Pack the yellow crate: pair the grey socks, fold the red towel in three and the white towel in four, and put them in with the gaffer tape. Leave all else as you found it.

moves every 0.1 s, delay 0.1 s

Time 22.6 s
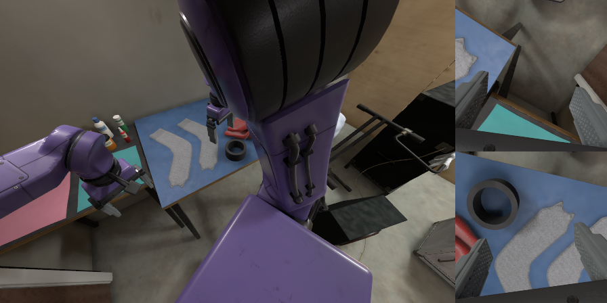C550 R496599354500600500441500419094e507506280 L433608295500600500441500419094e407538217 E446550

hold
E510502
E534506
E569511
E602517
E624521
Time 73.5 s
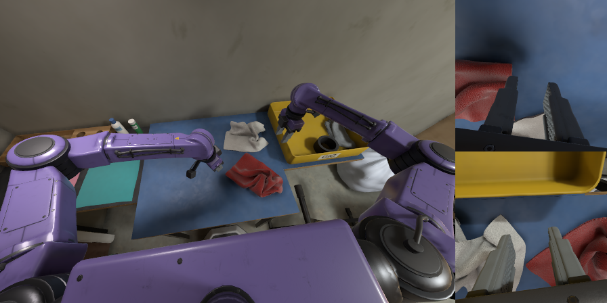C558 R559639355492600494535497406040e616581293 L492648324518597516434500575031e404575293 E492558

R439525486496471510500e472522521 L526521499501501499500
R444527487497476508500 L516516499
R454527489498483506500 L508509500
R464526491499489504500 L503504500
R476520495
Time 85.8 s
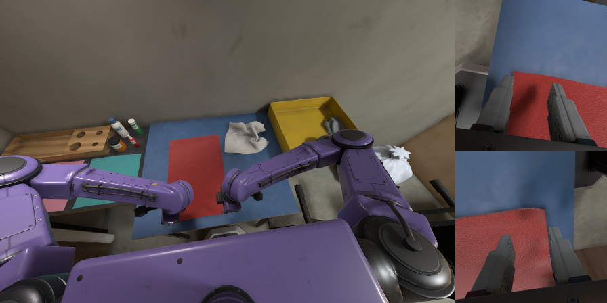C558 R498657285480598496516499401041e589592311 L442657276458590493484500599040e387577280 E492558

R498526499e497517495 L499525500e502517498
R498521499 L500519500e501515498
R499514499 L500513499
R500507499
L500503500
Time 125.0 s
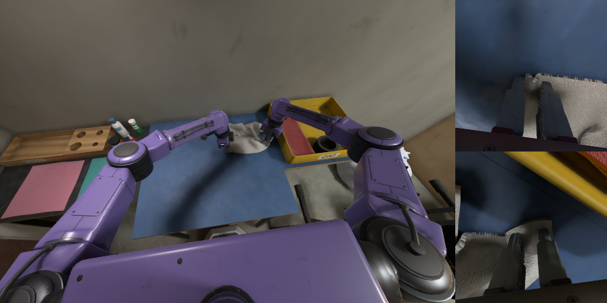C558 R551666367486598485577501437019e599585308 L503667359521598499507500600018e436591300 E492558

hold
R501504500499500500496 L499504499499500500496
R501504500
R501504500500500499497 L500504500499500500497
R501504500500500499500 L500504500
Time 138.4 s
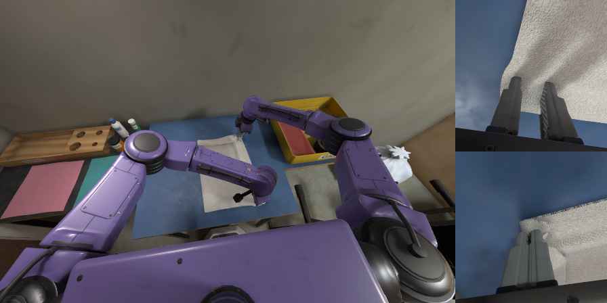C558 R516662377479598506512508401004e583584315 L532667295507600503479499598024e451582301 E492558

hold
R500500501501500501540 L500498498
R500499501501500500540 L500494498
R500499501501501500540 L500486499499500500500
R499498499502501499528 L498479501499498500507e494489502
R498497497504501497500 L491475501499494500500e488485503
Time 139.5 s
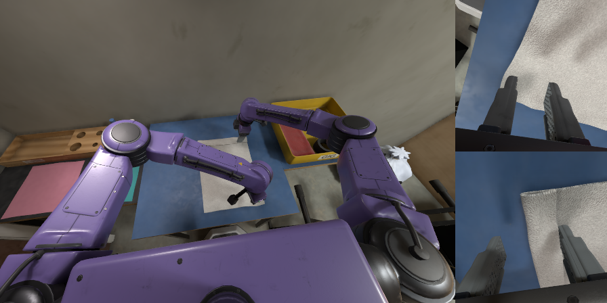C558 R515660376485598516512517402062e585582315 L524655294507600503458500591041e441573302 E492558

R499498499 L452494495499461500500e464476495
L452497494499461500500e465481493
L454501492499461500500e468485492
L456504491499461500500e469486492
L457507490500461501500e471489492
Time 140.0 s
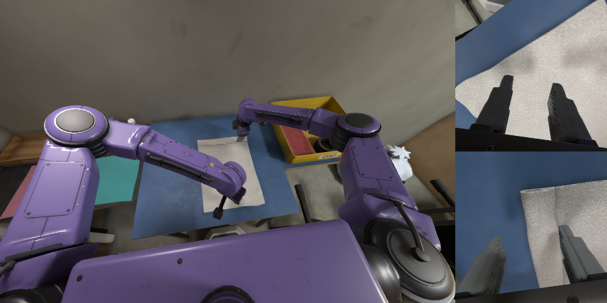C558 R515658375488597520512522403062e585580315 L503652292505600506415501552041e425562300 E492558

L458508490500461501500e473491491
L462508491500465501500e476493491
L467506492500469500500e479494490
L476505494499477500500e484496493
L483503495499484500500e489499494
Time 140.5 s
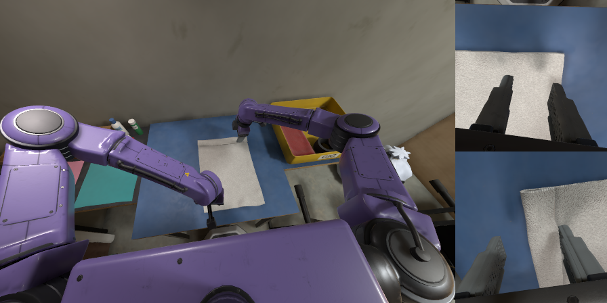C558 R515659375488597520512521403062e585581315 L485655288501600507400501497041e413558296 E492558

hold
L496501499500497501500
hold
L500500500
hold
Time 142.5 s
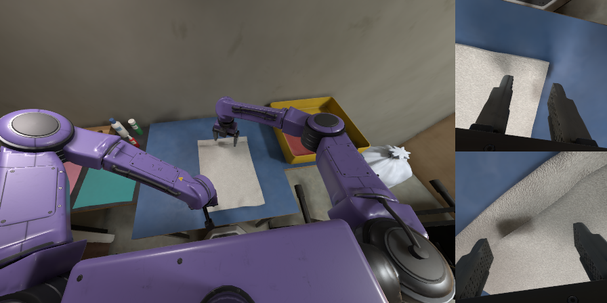C558 R498657363499600497596500471093e566584318 L480660287500600507401501483041e410560295 E492558

R483511492501472500500 L500512499
R487514494501479500500e488513498 L499512500
R493516499501488500500 L499511500
R496515506 L500509500
R498511512 L500506500
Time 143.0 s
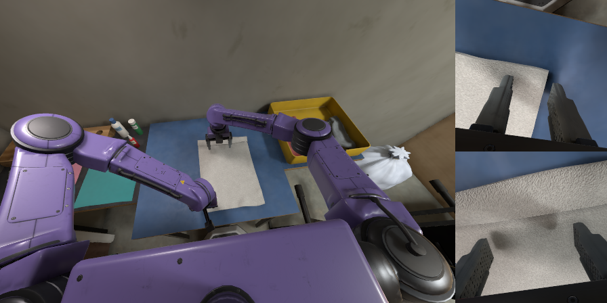C558 R491663359500600498599500513093e560588317 L480665286500600507401501483041e411564296 E492558

R497507517 L500504500
R497502521501500501500 L500502500
R496499523502500501500
R497497525504500502500
R497495526505500502500
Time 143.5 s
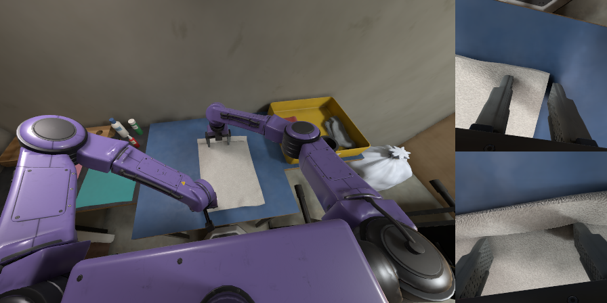C558 R490666367500600499599500513093e553590317 L480667287500600507401501483041e412565297 E492558

R497494526507500503500
R496494526508500504500
R496492525509500505500
R497489523509500505500e504499501
R497486519508500504500
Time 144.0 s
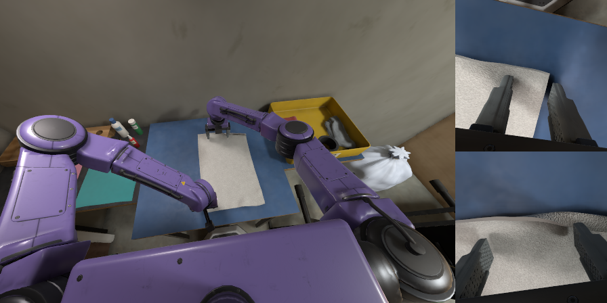C558 R488663378495600509599504514093e549589316 L480667287500600507401501483041e412565296 E492558

R498486515506500503500
R498487511
R499490507
R499494503
hold
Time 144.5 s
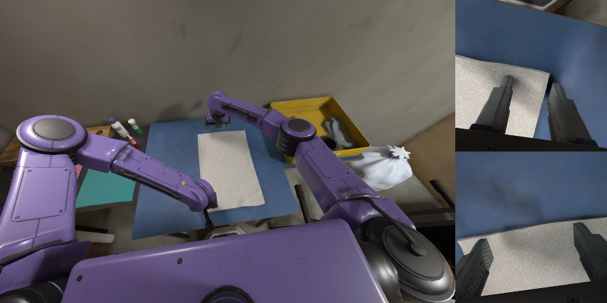C558 R487658385491598516599507514093e549587317 L480667287500600507401501483041e412565296 E492558

hold
hold
R496500499502500500495
R491500497504500500500
R482500494506499500495
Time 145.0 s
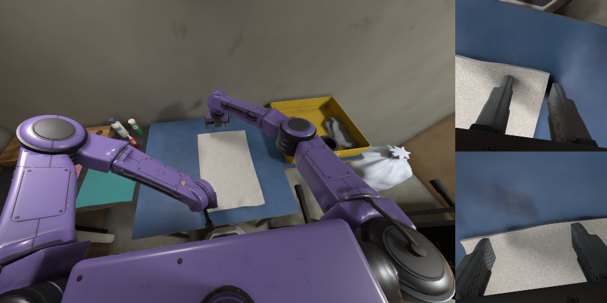C558 R486657385491598518599507514088e549586317 L480667287500600507401501483041e412565296 E492558

R474499491508499499500
R466499488511499499495e487499498
R462499487513500499500e483500497
R462500487512500499495e482500494
R466500488511499499500e480499495
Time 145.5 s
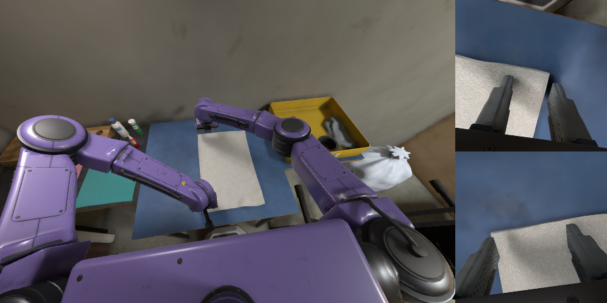C558 R473657380492594532599503516073e545586316 L480667287500600507401501483041e412565296 E492558

R475499491508499499495e483499496
R483500494506499499500
R492499498503500500495
R497500499
R500500500501500500495
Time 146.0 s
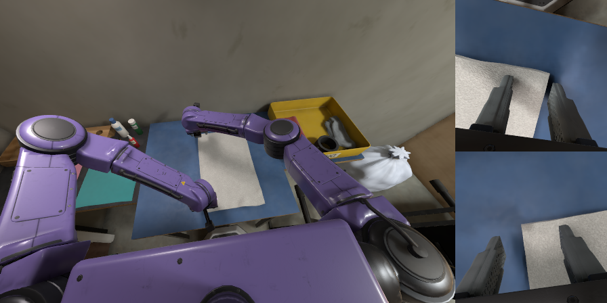C558 R464657377493591542599500517063e538585314 L480667287500600507401501483041e412565296 E492558

R500500500500500500500
R500500500500500500495
hold
R500500500500500500495
hold
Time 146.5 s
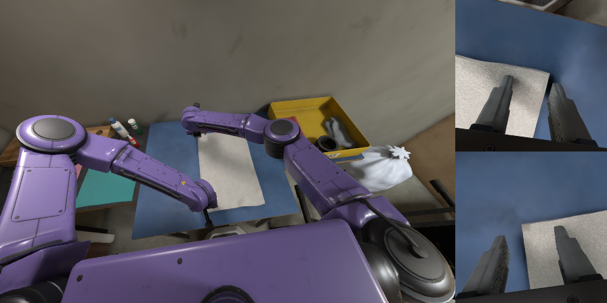C558 R464657377493590542599500517048e538585314 L480667287500600507401501483041e412565296 E492558

R500500500500500500495
hold
hold
R501506499
R502515497
R502521496
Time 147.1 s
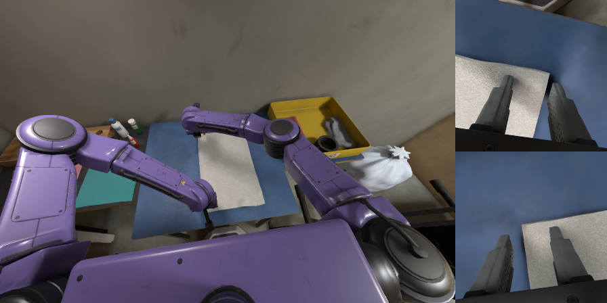C558 R464657377493590542599500517043e538585314 L480667287500600507401501483041e412565296 E492558

R502522497 L500502500
R501517498
R500512499
R500507499
hold
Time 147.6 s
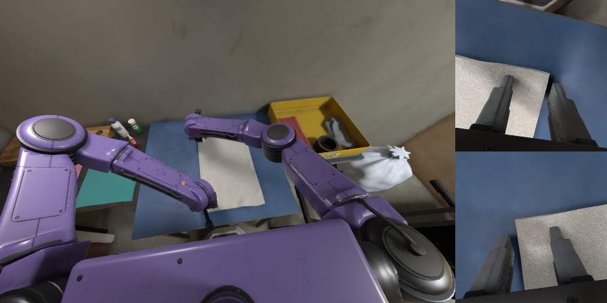C558 R464665376493590542599500517043e537589313 L480667287500600507401501483041e412565296 E492558

hold
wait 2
R500502500 L500502500
R500503500500500500497 L500503500500500500497
R501503501 L499503499
R501503500500500500497 L499503499500500500497
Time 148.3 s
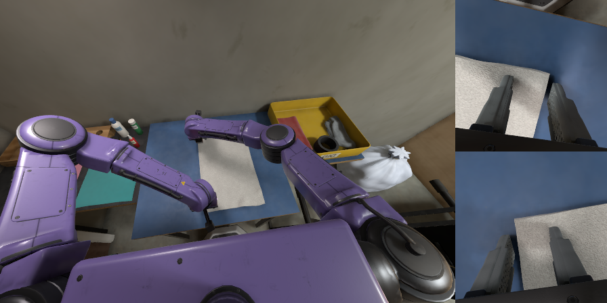C558 R464666376493590542599500517040e537589313 L480667287500600507401501483039e412565297 E492558

R500503500 L499502500500500501497
R499504500499500501497 L499503500499500501497
R500504500 L498503500499500501497
R500504500499500501497 L498503500500500501497
L498503500500500501497
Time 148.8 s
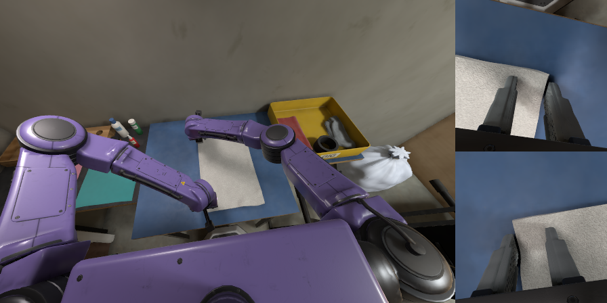C558 R464666376493590542599500517034e537589313 L480667287500600507401502483033e411565297 E492558

R498504500500500500497 L499503500500500501497
L499504500499500501497
R498504500500500500497 L499504500499500501497
L498503500500500501497
R499504500499500501497 L498503500500500501497
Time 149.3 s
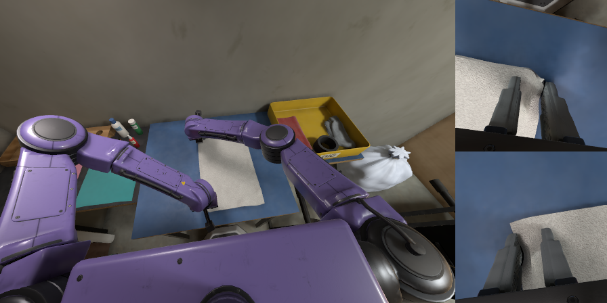C558 R464666376493590543599499517025e536589313 L480667287500600507401501483026e412565297 E492558

L498504500500500501497
R498504500499500501497 L498504500499500500497
L498504500499500500497
R498504500500500500497 L498504500500500501497
L497503500500500501497
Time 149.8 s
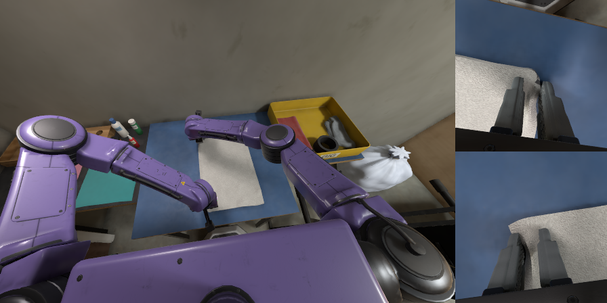C558 R464666376493590542599500517020e536589313 L480667287501600507401502483019e411565297 E492558

R499504500499500501497 L497503500500500501497
R499504500499500501500 L497504500499500501497
R498504500499500501497 L498504500500500501497
L498504501500500501497
R498504500500500500497 L498504500500500501497
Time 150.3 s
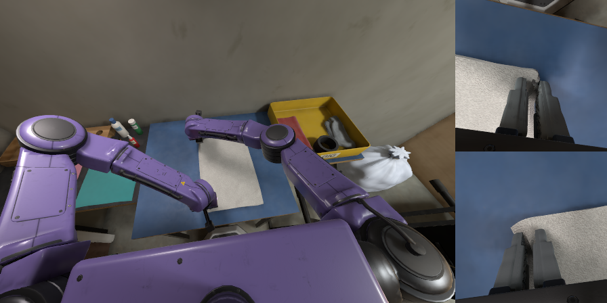C558 R464666376493590542599500517012e537589313 L480667287501600507401502483013e411565297 E492558

hold
R499504500500500500497 L498504500499500501497
R499504500499500501500
L498504501500500501497
hold
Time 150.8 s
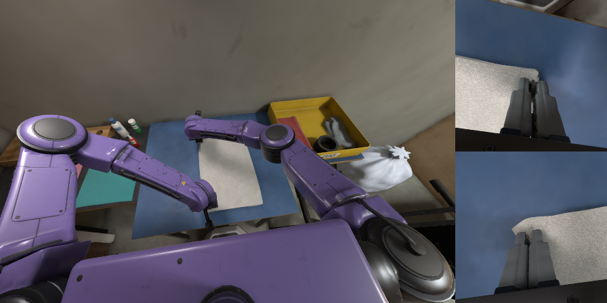C558 R464666376493590543599500516006e537589313 L480667287500600507401501483008e412565297 E492558

hold
Le495510499
L499504500e485523496
L499504500500500500506e477536491
Le476544487
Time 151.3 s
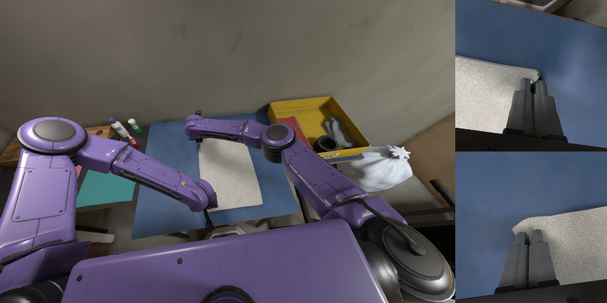C558 R464666376493590542599500516006e537589313 L480667287500600507401501483005e410567296 E492558

Le477546484
Le480545482
Le483545480
Le486544478
L499503501e489541478
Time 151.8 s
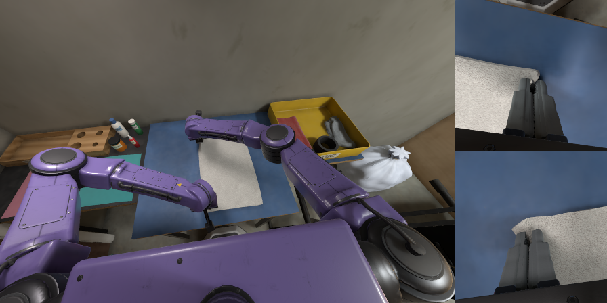C558 R464666376493590542599500516006e537589313 L480667287500600507401501483005e400586289 E492558

R501500501 L501499501500500501500e496526487
R504495501498499501500 L504494501e504509499
R510486502496499502500 L510484502500500503500e513495512
R517476503494498504497 L517474503499500504500e521487520
R527466505491498506500 L526464504499500505500e534479528
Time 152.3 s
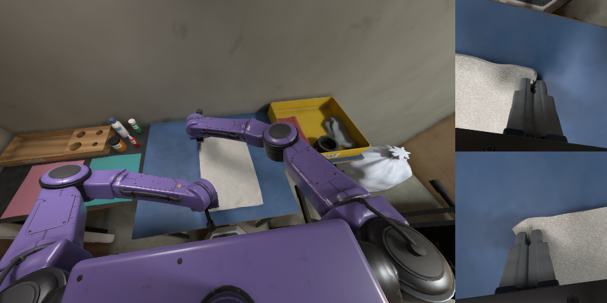C558 R466664376492591540598501517005e540588314 L481665287499600507401500483005e400595285 E492558

R535460505489497507500 L534459505499499506500e545472532
R543460507486497509506 L542460506499499508500e558469533
R548465507484496510500 L548465507498500508500e565469528
R552479508482497512506 L551479508498500509500e568476521
R553493508482497512500 L552493508498500508500e569488512
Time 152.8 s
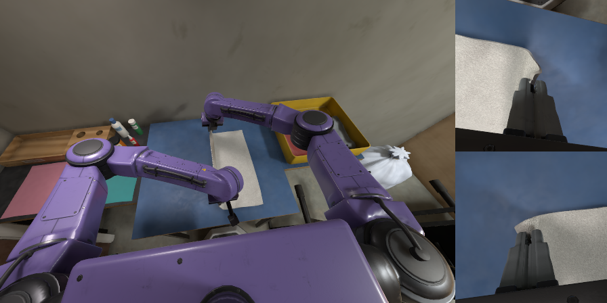C558 R481649378480595524597516520005e561581319 L497648289489599505402490482005e421584299 E492558

R551511508482498512500 L550511507499500508500e566502504
R548522508484498511500 L548523507499500507500e562512497
R544531506487499511500 L543531506500500506500e555518492
R539533506490499510500 L538533505500500505500e549521488
R531531504492499508500 L530531504500500504500e539521487
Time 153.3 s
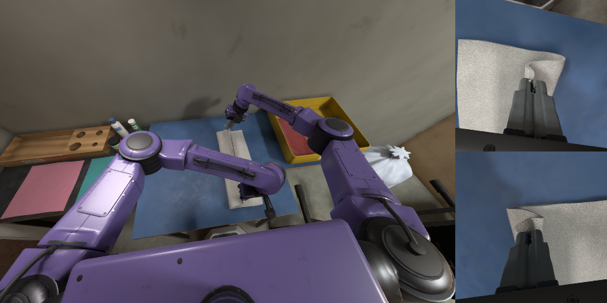C558 R504652382462593498591537516005e574588316 L519652292475597502404476483005e450583300 E492558

R524526504495500506500 L523527504500500503500e530519487
R516520502497500504500 L515521503500500502500e519517489
R510514501498500503500 L509515502e512514492
R505507500 L504509501e505511495
hold
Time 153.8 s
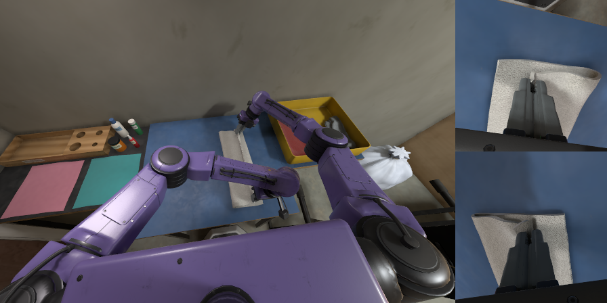C558 R514664383454588490587547513005e574594314 L529663294470595502406471482005e464591295 E492558

hold
hold
hold
R501500501500500498520 L501499500500500499520
R502498501500500496500 L503497500500500498500
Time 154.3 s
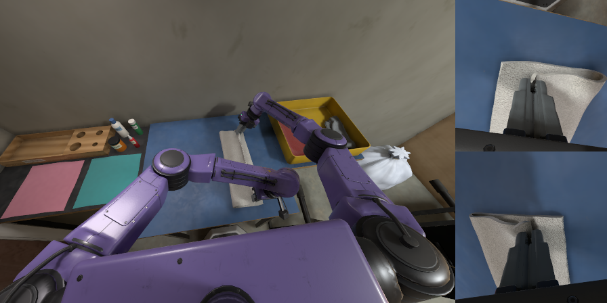C558 R515664383453588490587548513005e574595314 L530664294471596502406471482005e464593295 E492558

R505494501501500490500 L507492501501500493500
R509489501502500484500 L510487502502500488500
R515484500502501476500 L509480503503502484500e474500508
R519481499502502471500 L503475505503504483500e467501509
R521479494501507472500 L488471507502508485500e456499510
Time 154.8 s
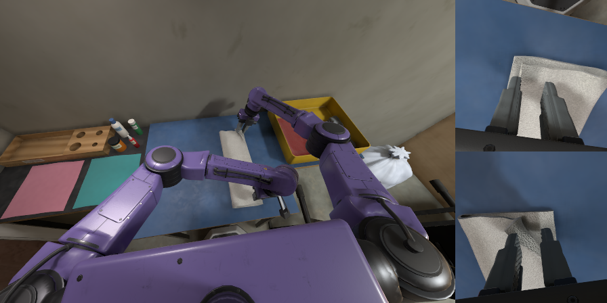C558 R519660384474596492595527513025e573590316 L533659295486599505402487483025e459592296 E492558

R522479488501512477500 L471470509501511489500e448495509
R524481480501518485500 L454471511500515494500e439491507
R524483474502522491500 L442473512500517498500e434490502
R524484469502526496500e545485488 L435478514501518500500e430493495
R522485466502528499504e545486485 L432482515501518501500e429495488
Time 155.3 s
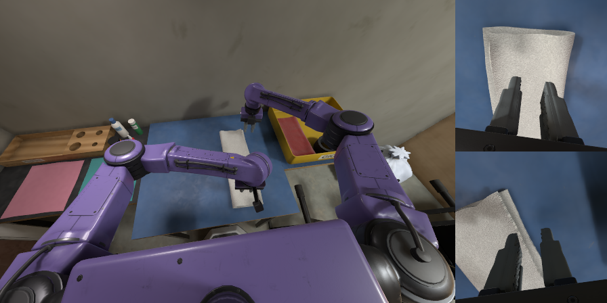C558 R529652376500600497599500490025e581579316 L516645299501600508400501503025e435590300 E492558

R518487461501529500500e543487482 L430488517502518501500e429498480
R513489457501529500507e538487482 L429491518502517501500e430501472
R505492449501529500500e533488482 L428493520502517500500e432504463
R498495442501530500505e528489482 L428494520502517500500e436502457
R491498435501531501500e523490484 L430495523502517500500e442499454
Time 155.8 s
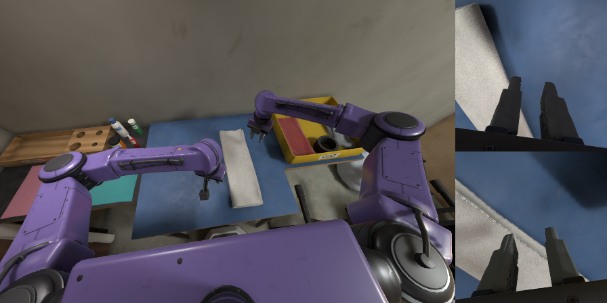C558 R535646358500600501585501448038e599573308 L485640307505599511405501530025e403590290 E492558

R487500430500532501504e518492487 L432494526503517501500e452497455
R485502427500532501500e512493490 L435495532502517501500e461496458
R484502426500532501504e507494494 L438495536502517500500e470496463
R484502427500532501500e502495498 L443496538502516500500e479496471
R484503428500531501500e496496503 L449496535502515499500e486496479
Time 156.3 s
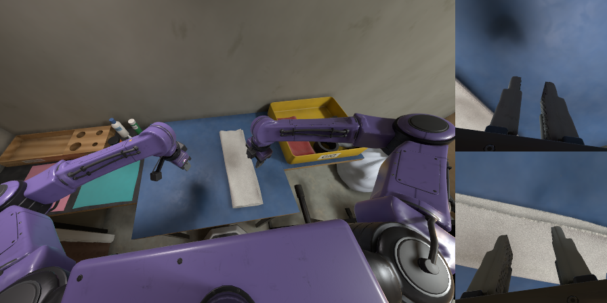C558 R529647327500600504550504414046e607570303 L456637321509599513416501555025e381589270 E492558

R485507432500528501500e491499507 L460496529502512500500e492498487
R487512437500524501500e486503511 L471497521501508500500
R489516448499517501500e483508513 L485499512
R491519459499511501500 L493499506500502500500
R494518473
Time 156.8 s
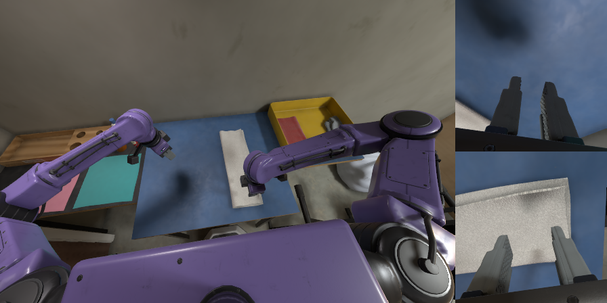C558 R524652299500600505514505401046e603570306 L441636332511599513425500566025e377588264 E492558

R497514483
R499507492500500500500
R499503496
hold
hold
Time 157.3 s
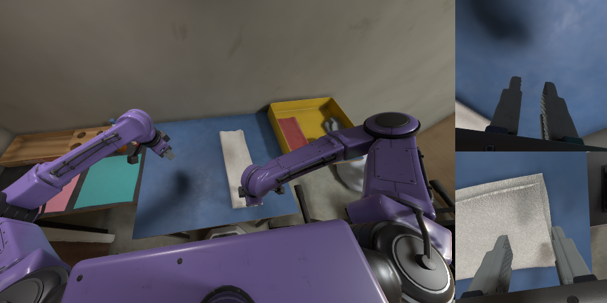C558 R522657293500600505512505401046e599574309 L441637332512598513425500567025e377588264 E492558

hold
R501510499
R501519497
R501526496
R500524497e496517501
R500519498
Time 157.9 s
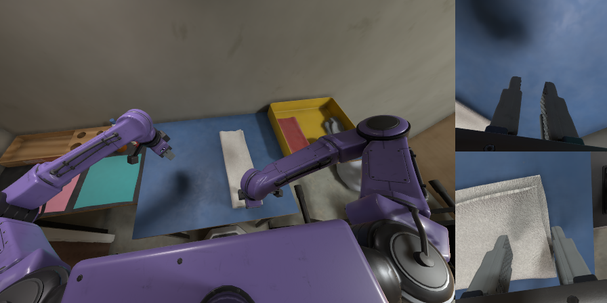C558 R522663292500600505512505401046e598577309 L441637332512598513425500567025e377588264 E492558

R500513499
hold
R500503500
hold
hold
hold
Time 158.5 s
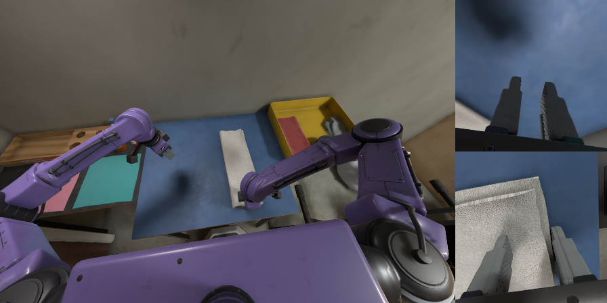C558 R522667292500600505512505401046e597580310 L441636332512598513425500567025e377588264 E492558

hold
R500502500
R500502501
R500502503
R499502505
R499502507
R499503508500500500497
R499502508
R500502506500500500497
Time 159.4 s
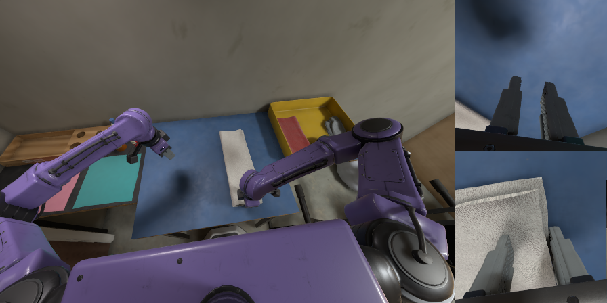C558 R522667294500600505512505401043e597579310 L441636332512598513425500567025e377588264 E492558

R500502505
R500503503500500500497
hold
R500502501499500500497
hold
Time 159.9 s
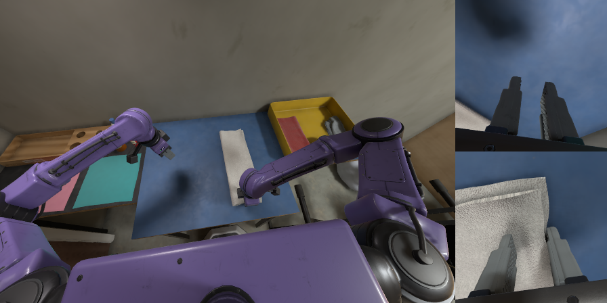C558 R522667295500600506512506401034e597579310 L441636332512598513425500567025e377588264 E492558

R500503501499500500497
hold
R501503500500500500497
R500502500
R501502499499501500497
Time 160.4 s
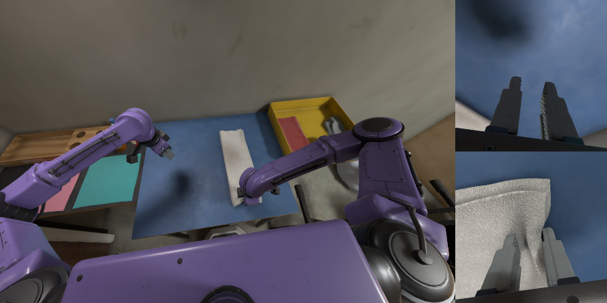C558 R522667295500600506512506401028e597579310 L441636332512598513425500567025e377588264 E492558

hold
R501503499499500500497
hold
R501503498500500499497
R501503499
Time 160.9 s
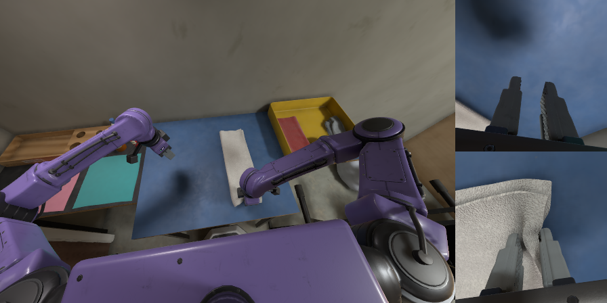C558 R522667295499600506512506401020e597579310 L441636332512598513425500567025e377588264 E492558

R500503499499500500497
R501502499
R501502498499500500497
hold
R500503498499500500497
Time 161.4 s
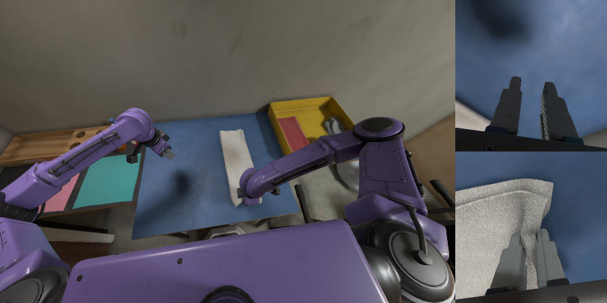C558 R522667295500600506512506401016e597579310 L441636332512598513425500567025e377588264 E492558

hold
R501503499499500500497
hold
R501503499499500499497
R500500500
R500496501498500500500
